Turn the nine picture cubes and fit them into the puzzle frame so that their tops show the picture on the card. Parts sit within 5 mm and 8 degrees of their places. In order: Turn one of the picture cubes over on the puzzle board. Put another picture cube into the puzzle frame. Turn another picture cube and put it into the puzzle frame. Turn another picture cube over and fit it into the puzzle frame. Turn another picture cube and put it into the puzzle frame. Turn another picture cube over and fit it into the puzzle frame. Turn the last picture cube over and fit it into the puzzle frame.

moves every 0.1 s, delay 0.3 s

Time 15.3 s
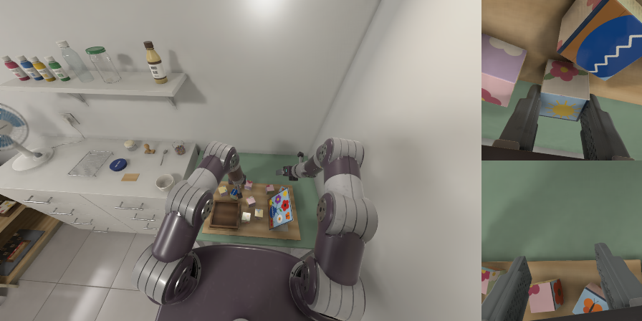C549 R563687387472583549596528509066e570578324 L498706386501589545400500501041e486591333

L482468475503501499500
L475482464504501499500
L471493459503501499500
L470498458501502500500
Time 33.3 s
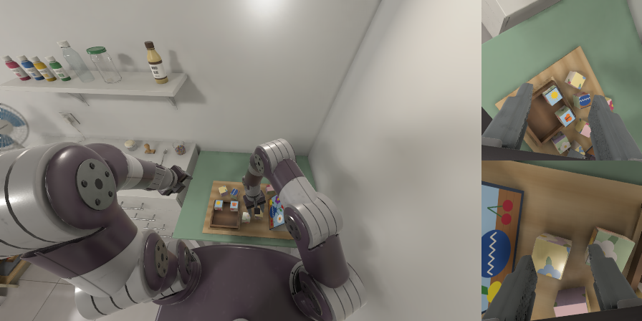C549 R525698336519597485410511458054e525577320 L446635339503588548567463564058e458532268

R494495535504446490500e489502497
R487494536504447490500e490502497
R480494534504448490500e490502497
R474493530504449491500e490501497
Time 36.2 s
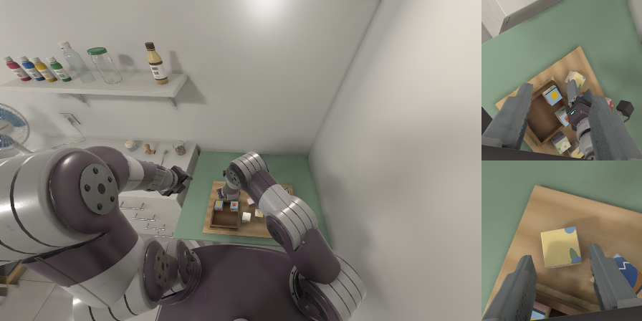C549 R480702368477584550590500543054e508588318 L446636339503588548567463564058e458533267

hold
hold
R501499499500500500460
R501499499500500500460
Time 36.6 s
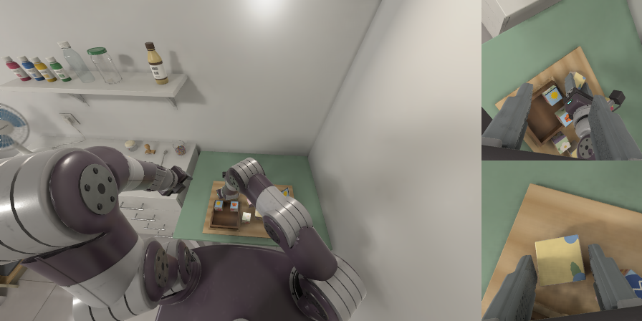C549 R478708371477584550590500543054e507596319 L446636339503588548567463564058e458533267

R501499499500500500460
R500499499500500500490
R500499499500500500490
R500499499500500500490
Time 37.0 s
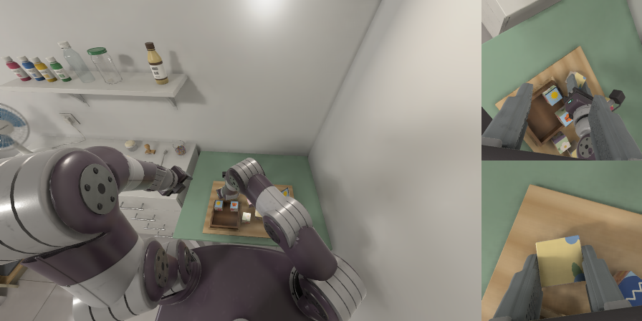C549 R478708371477583550590499543041e507596320 L446636339503588548567463564058e458533267

R501499499
hold
hold
hold
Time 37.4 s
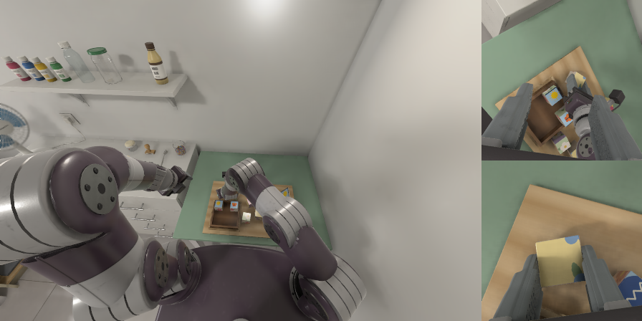C549 R478708371477584550590499543041e507596319 L446636339503588548567463564058e458533267

hold
R501484499500500500504 L508505503500499498500
R501470498500499500500 L515512508499499495500
R500467499501495496500 L519515510498499491500
R500474499502490491500 L520516510498499488500
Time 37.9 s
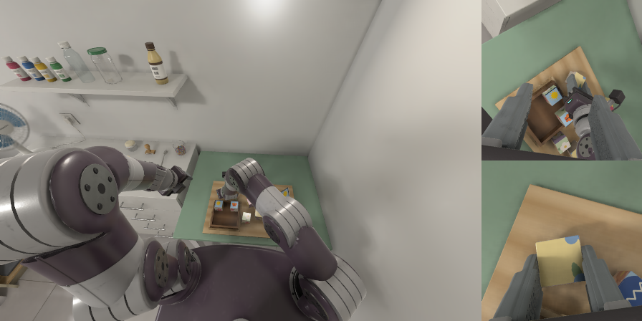C549 R478708371477584550590499543041e507596319 L446636339503588548567463564058e458533267

R499481499502486488500e500489496 L520516510498498487500e493509527
R499485498501485488500e500488496 L518514510498495486500e493508527
R500487498500484489500e500493497 L512508506495481483500e494503520
R501487498499483490500 L505502501491465479500
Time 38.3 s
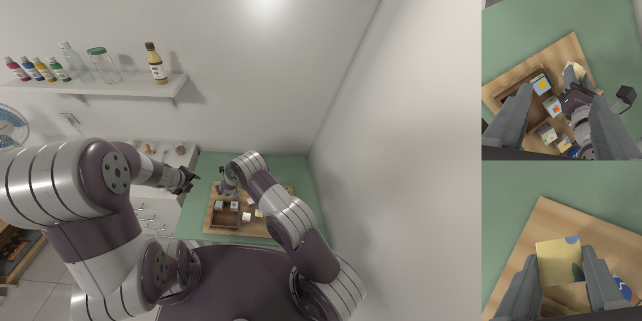C549 R478696371479584549585491552041e508586317 L453643344514588545561456566058e456537275

R502487497498482493500 L502499499490457477500
R501487497497482496500 L501499499490456478500
R501489498497483498500 L501499499490460480500
R502491498496485500500 L501499499490464482500
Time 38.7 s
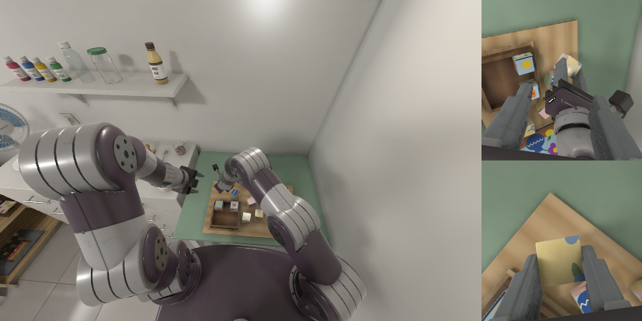C549 R478691371481588544568479570041e509581315 L457647346522587543521452585058e454538284

R503491498495485503500e508498503 L501499499490464481500e499500502
R503490497495484506500 L501499499490461480500
R503490497495483508500 L501499499489457479500e500501499
R503490497495483509500 L501499498489456478500
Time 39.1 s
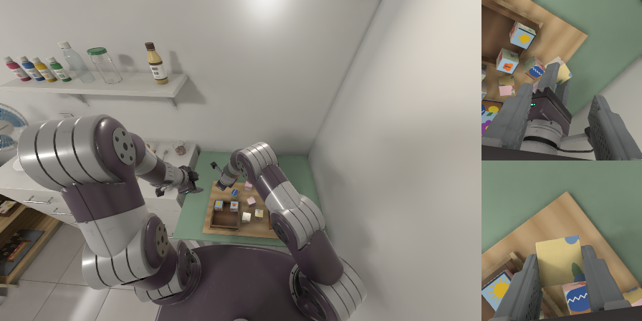C549 R478687370474590534549482585041e513577317 L457647346522587544458468585058e453536286

R503491497494484511500 L501500498489456477500
R503491498494485512500e512504509 L501499499489455477500e500500501
R504493497495486513500 L501499500488456478500
R504494497495487514500 L501499499489456478500
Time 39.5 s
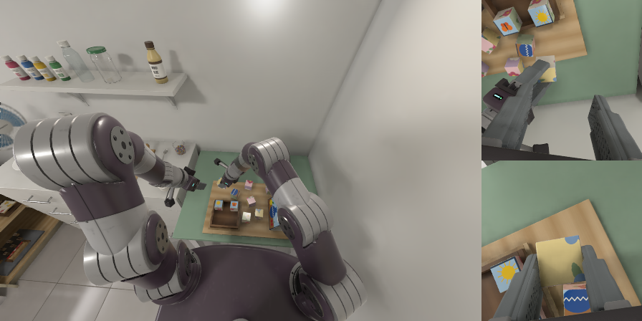C549 R478682369457588519529494596041e521575320 L457646346522587544410501545058e453536286

R504494497495487515500 L505503501491464479500
R504494497495488515500 L513510506494480481500
R504495497496489516500 L519516512498493484500
R503496497496489517500e508514508 L521519513501497485500e494524525
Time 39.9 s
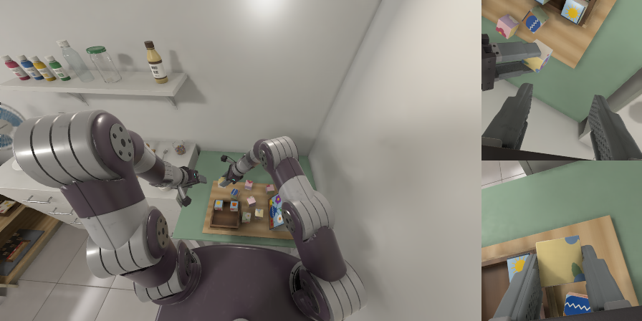C549 R479680368439579502509505599041e528579325 L457646346523587544408534481058e453535286

R503496497496490517500 L522519513503498485500
R504496495496490518500 L522519511504498484500
R504496496496491518500 L520518511504499486500
R504496496496492518500 L516516511503499491500
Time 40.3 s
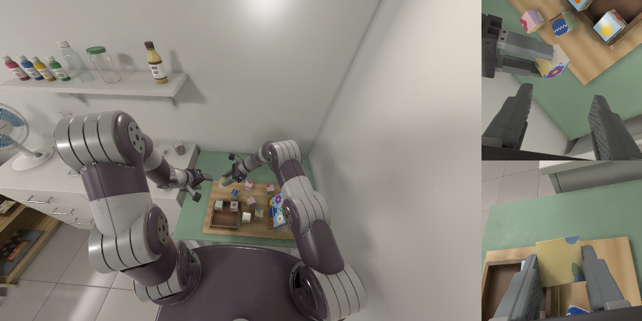C549 R481678367424564486491511599041e535587330 L465654351537581545422553468058e450542296

R504496496497493518500 L511512508502500495500
R504496495497493519500 L506506503
R504495494497494518500
R504493492497495517500
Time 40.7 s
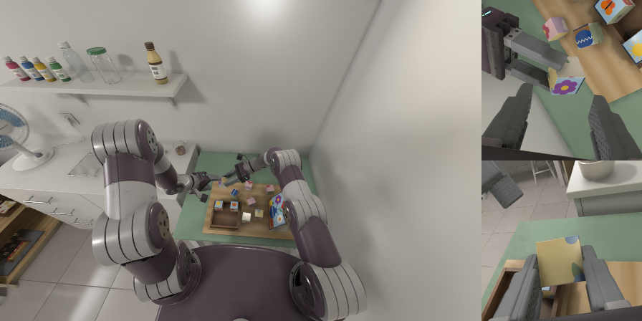C549 R482677366413541473476512596041e540600335 L472662356549572549433567468058e448552307

R504494492498497513500 L501498499
R503497495e504533482
Re503526482
Re502524482
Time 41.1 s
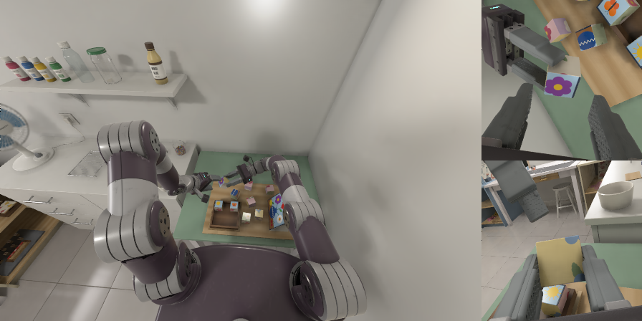C549 R483674364408518464465508593041e542614336 L473663357550571549433568469058e448555309

Re502523482
Re502523482
Re502523482
Re502523482
Re502523482 L501498498
Re502523482
Re502523482
Re502523482
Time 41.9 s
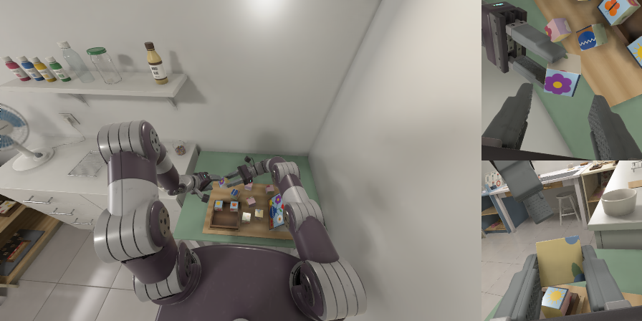C549 R483674364408515464465508593041e543617336 L473663357550571549433568469058e448554309

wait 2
L507507504500500501500
L512515509499501501500
L515519512
L514519512
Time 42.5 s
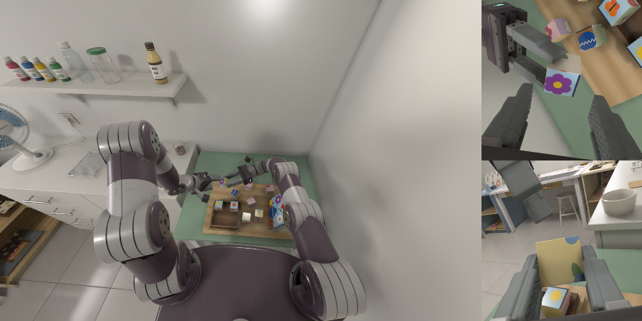C549 R484674364408515464465508593041e543616336 L473662356550571549433568469058e448554308

L512515509
L509510506
L505505502
hold
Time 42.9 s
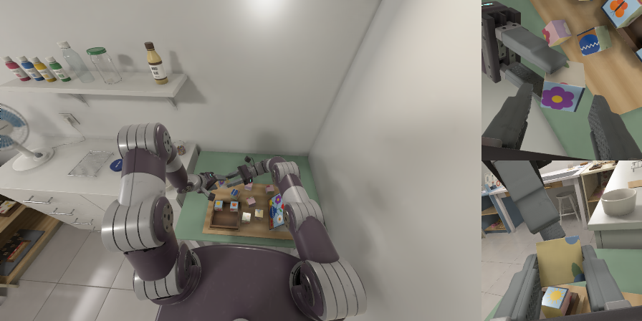C549 R484674364408515464465508593041e543616336 L478670361550572548433567469058e451561315

hold
L500499499500500500460
L500499499500500500460
L501499500501500500460
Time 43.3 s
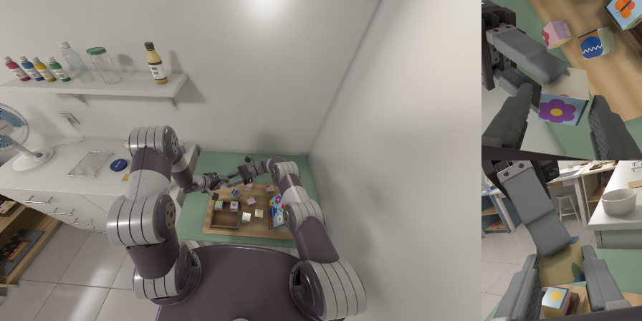C549 R484674364408515464465508593041e543616336 L481673363550572548432567469058e453564318

hold
hold
L500499499500500500460
L500499499500500500490
L500499499500500500490
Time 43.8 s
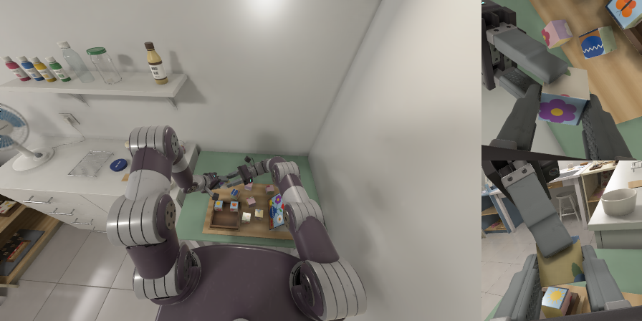C549 R484674364408515464465508593041e543616336 L481673364550572549433567469041e453564318

L500499499500500500490
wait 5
R501499498500499500513 L501499499500500500504
hold
hold
hold
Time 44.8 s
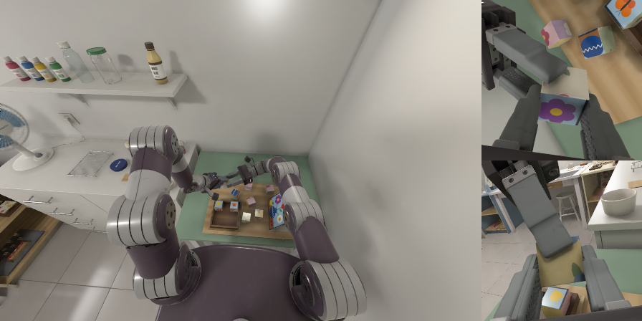C549 R484674364408515464465508593041e543616336 L481673364550572548432567469041e453564318

R506498502
R518496506
R526495507502500498500 L499499494500500502500
R528494505504501494500 L497498487501500507500
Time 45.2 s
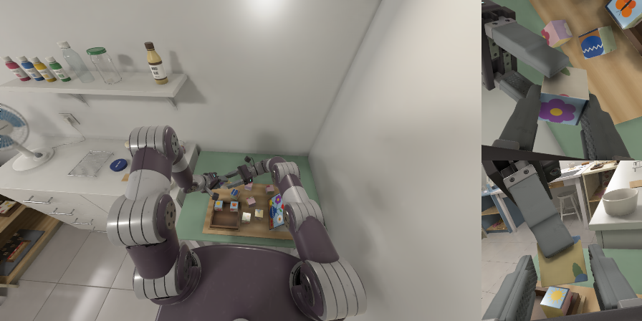C549 R484674363408515463464509593054e543617336 L481673364550572548432567469041e453564318

R524495501505501490507 L495499483502501512500
R519496498506501487500 L496503483502501516500
R518497494507501486507 L497506486502502518500
R523497491506501487500 L497506487501502519500
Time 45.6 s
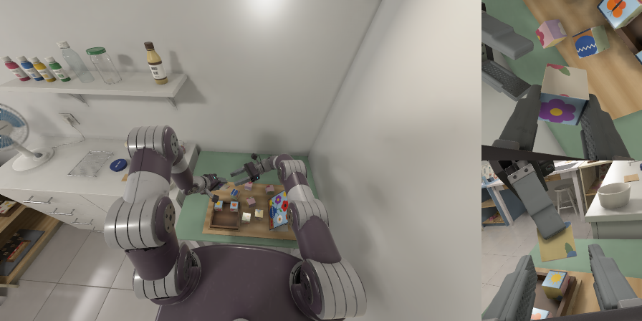C549 R494673366409521465466507594054e548614336 L480673360545575549428563470041e453562316

R525497489503500494500 L496506487501503520500
R524497488498499504500 L496507486500504520500
R521497487495498510500 L497509485499505519500
R518498488495498511500 L496510484498505519500
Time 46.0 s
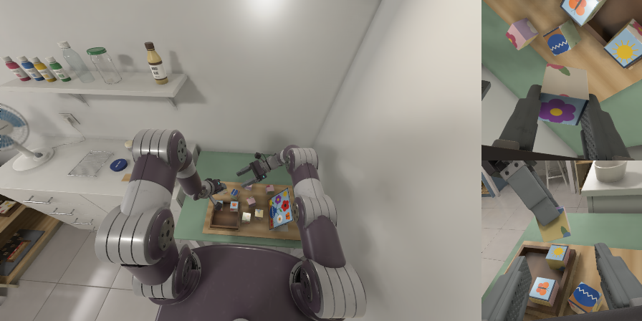C549 R503671364414540469469505595066e552599336 L478675355526583550414543474041e460560310

R513499491496499509500 L495511482498507518500
L493513479496510516500
L492516478494513512500
L491519478492515508500
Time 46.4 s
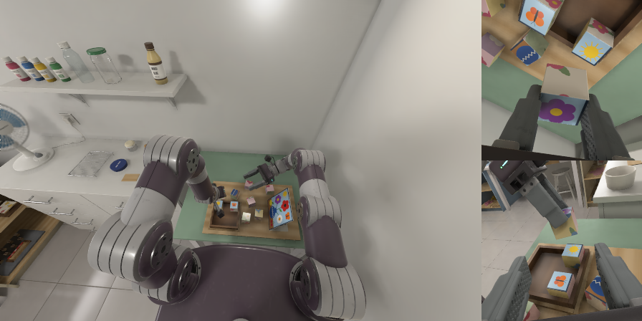C549 R511671360410527466466506594066e559601336 L476679349506588547403517480041e467561306

L492521481492514504500
L494522485494510502500
L497517491497506500500
L499508495
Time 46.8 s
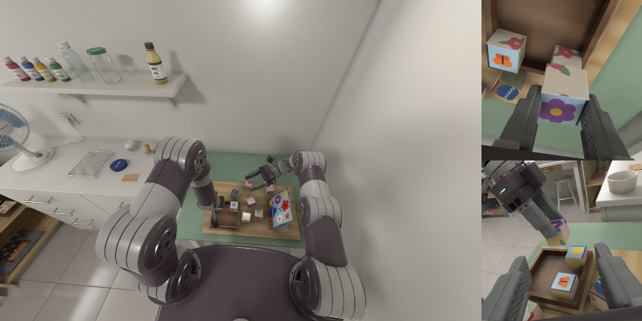C549 R512671359409524466466507594066e560603336 L473687340500592539400501499041e470564309

L500501498
L500499499500500500500
hold
hold
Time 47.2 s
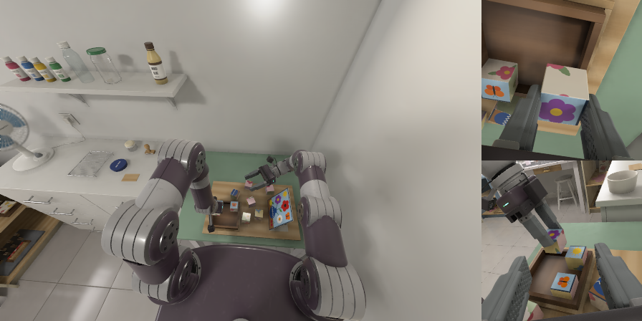C549 R512671359409524466466507594066e560603336 L472693337503594534400500507041e469569312

hold
R499499499 L499499500
hold
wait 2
L500505500
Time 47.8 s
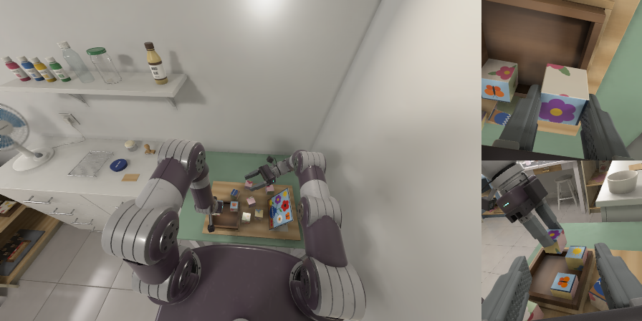C549 R511671359409524465466507594066e560603336 L472693337503594534400500507041e469569312

L501511500
L502510500
L502506499
L501506500
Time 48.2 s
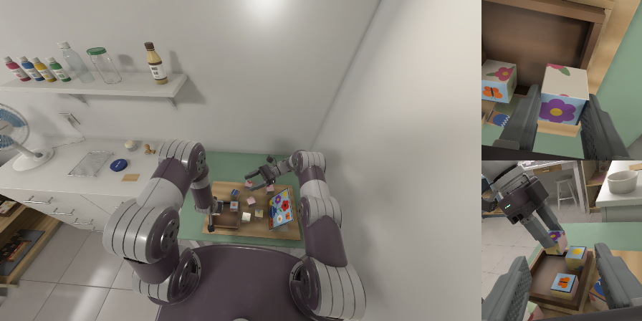C549 R511671359409524466466507594066e560603336 L471695338503594534400500507041e469570313

L501507500
L500509501500500500500
L500511501
L499512500
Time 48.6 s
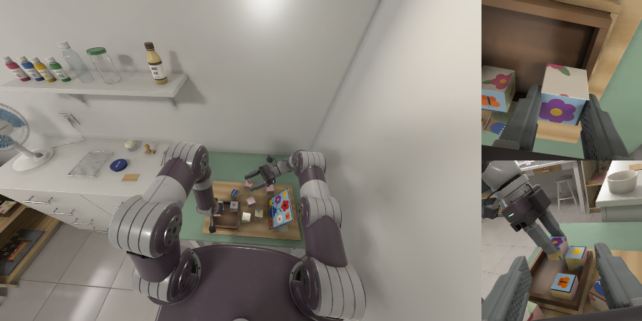C549 R511671359409524466466507594066e560603336 L472699338503594534400500507041e470574315

L498510499
L498508498
L499505499
L499503499
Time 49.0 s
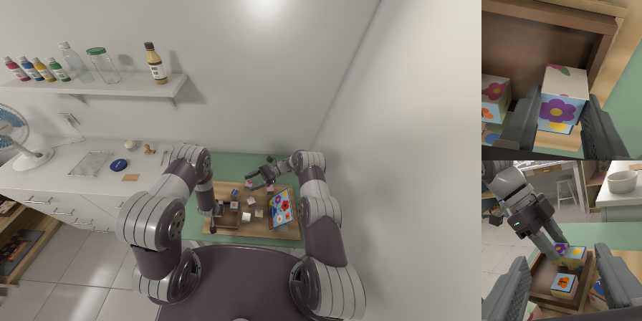C549 R511671359409524466466507594066e560603336 L472703338503594534400500507041e470579317

hold
hold
hold
R496499500499503494496 L499499499500500500510
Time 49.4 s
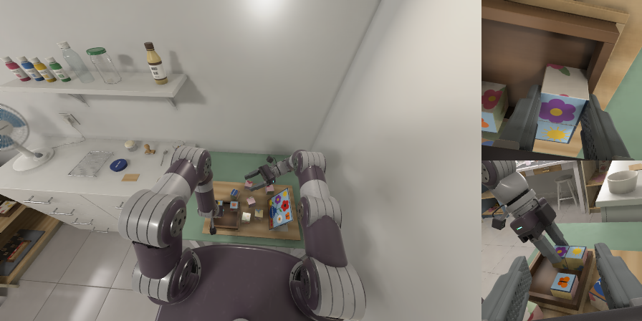C549 R511671359409524466466507594066e560603336 L472706338503594534400500507041e470582319

R494499500497506488494 L499497499500500500508
R494499500496508485500 L500486499
R495499500497508485500 L500473499500499500504
R497499500497509485500 L500463499499495500500
R497499499497510486500 L500460499499490499508
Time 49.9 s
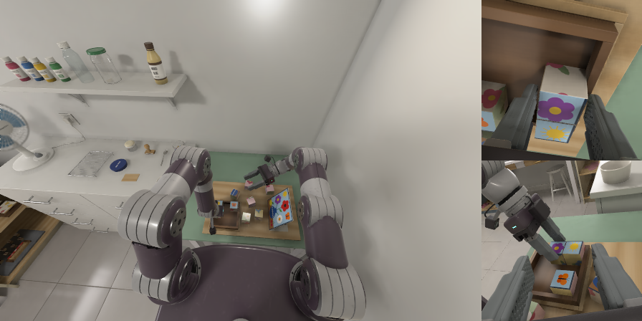C549 R510671360411533470472513595060e559598335 L472705338503594534400500507049e469581318

R497499499496511486500 L501465499498486498500
R497499500496511487497 L503472499498483497505
R496499501497512488500 L506477499498482496500
R496499500497513489500 L510479498498482496500
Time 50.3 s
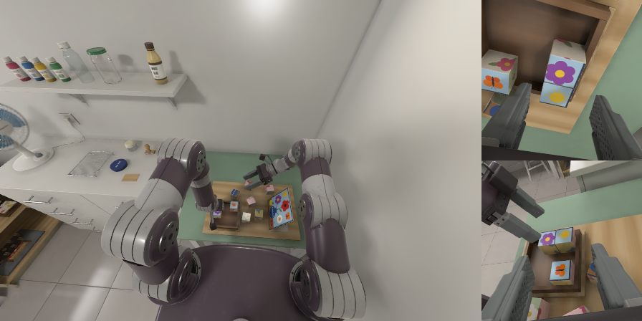C549 R508671360416550480489521597060e556586333 L472690338501594534400502497061e469568312

R497499499496514491500 L514482497497482496500
R498499499496513493500 L518486496496482495500
R499499499498508496500 L520491496496482493500
L521495496496483493500
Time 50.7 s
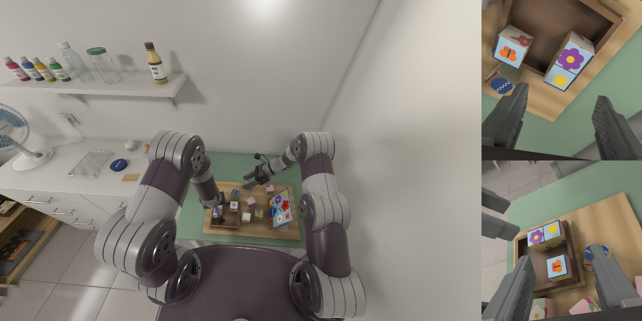C549 R507671360423563492511526596057e552576329 L475680338497595530404506472066e471558306

R500499500500500499500 L521497496496484492500
L521498496495485491500
L520499496495485491500
L520500495494485491500
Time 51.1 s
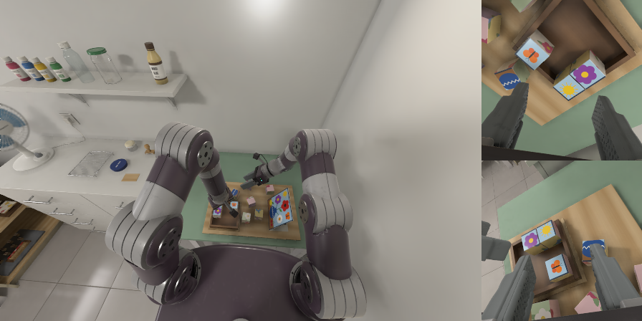C549 R506671361426567497522528593057e551572327 L483677336499597524416512447066e476554306

L519500496493486490500
L519501497493487489500
L517503497492487489500
L516505496492487489500
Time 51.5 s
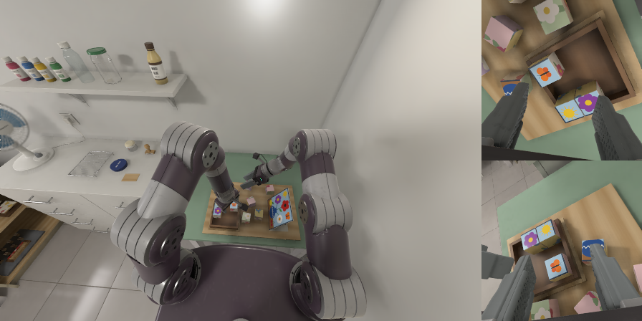C549 R506671361426567497522528593057e550572327 L492677335507598517432517429066e479554306

L514508497491487489500
L513510497491488489500
L510511497490488489500
L508512497490489489500
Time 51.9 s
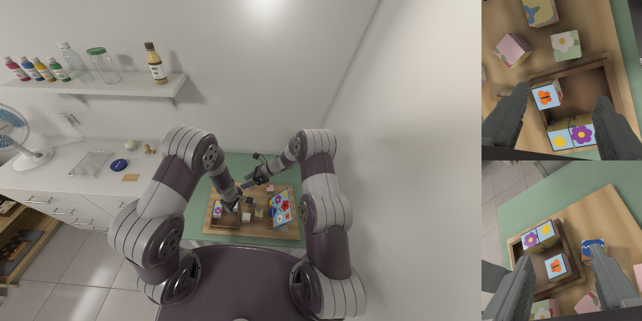C549 R506671361426567497522528593057e550572327 L499679334519598508450517415066e478557307

L506515498489489489500
L506517499489489490500
L505521498491491492500
L504523498493493494500
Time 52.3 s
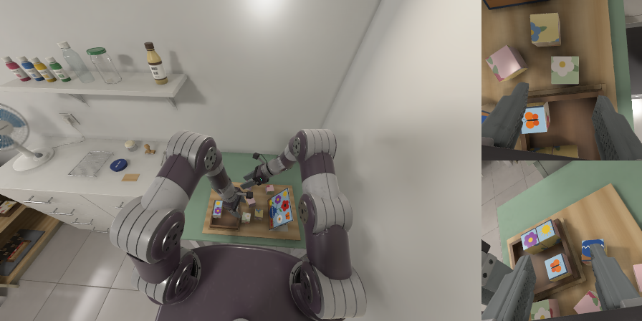C549 R506671361426567497522528593057e550572326 L504684333533594498467510406066e476563311

L502516498496496496500
hold
hold
hold
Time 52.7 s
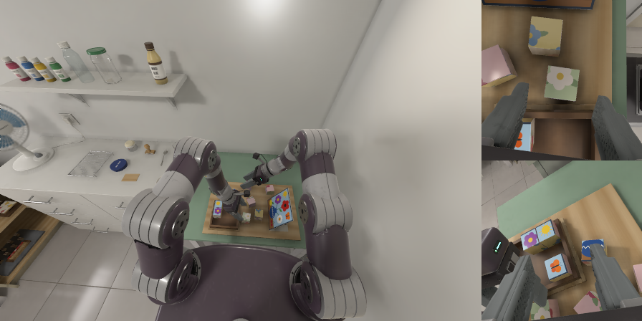C549 R506671361426567497522528593057e550572326 L506693332544589491480500402066e474574319

hold
L501510499500499500500
L503521498500498500500
L507527498
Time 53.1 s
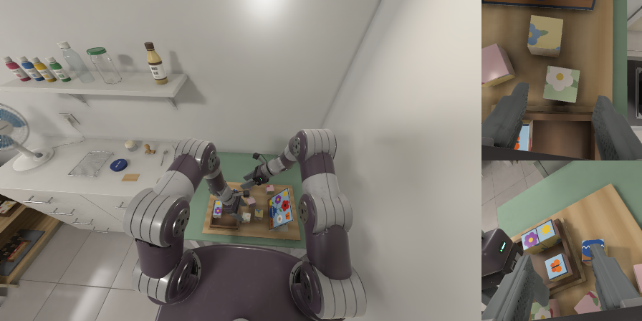C549 R506671361426567497522528593057e550572327 L506694333545589491480500402066e474575320

L509526497
L509521497
L507514498
L504507498
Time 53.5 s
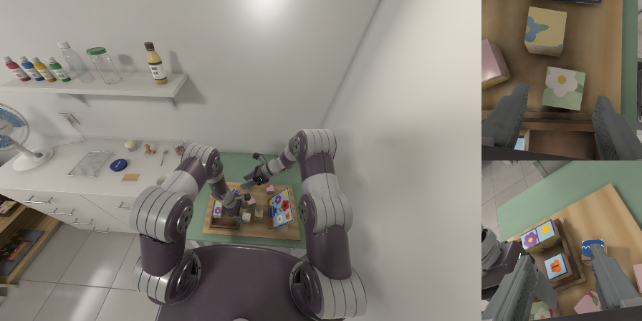C549 R506671361426567497522528593057e550572326 L508703332545589491482500402066e476582321

hold
hold
L499499499500499500460
L500500499500500500460
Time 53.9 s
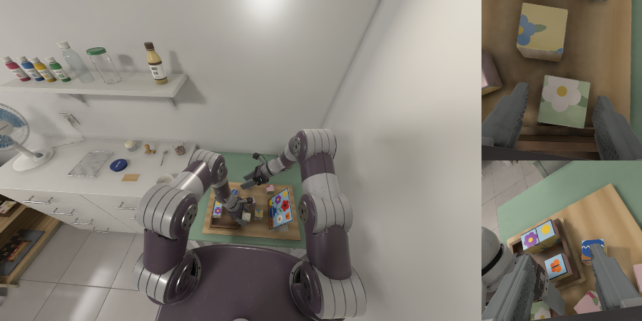C549 R506671361426567497522528593057e550572326 L510708332545589492482500402066e478589322

L500500499500500500460
L500500499500500500490
L500500499500500500490
L500500499500500500490
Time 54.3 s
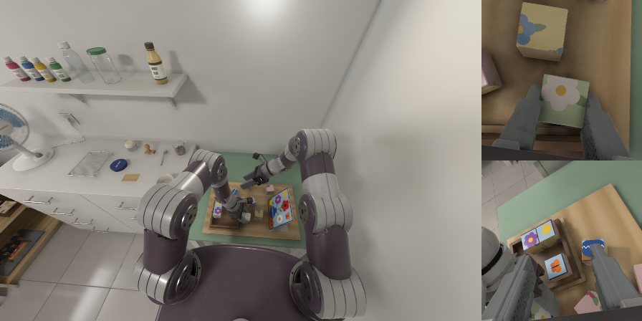C549 R506671361426567497522528593057e550572326 L510708332545589492482500402041e478589322

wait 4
R509498492499502495500 L500500499500500500504
R518498485498504490500
R520497484497506486500
R517497487496507484500
R515497489496509483500
